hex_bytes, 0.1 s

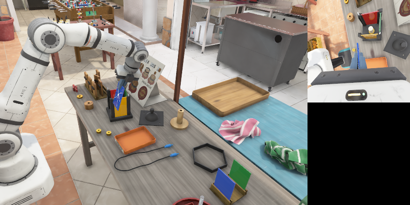R -142 544 965, -40 90 18, 86 30 41, 3. Camera 810, 2 55 84, 100 -4 0

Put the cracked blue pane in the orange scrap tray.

6EC86D83188E7FD81CFFF
